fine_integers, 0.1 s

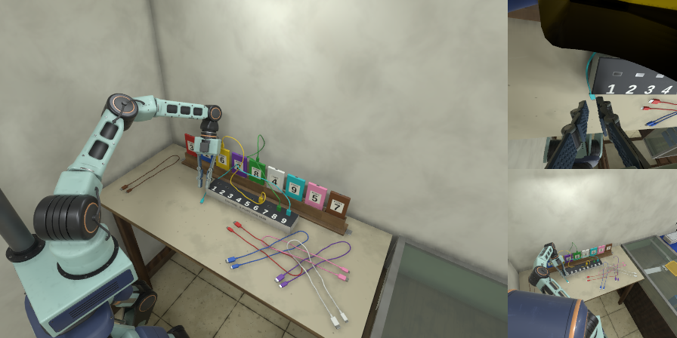R 505 122 68, -43 -30 -85, 57 -82 0, 18. Base. Camera -19 -635 865, 57 53 -62, 70 -72 3
50495,12195,6788,27465,8526,-7790,1803,0,0,0

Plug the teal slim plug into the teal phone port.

50240,12039,6616,27560,8531,-7514,1804,8,-5,0
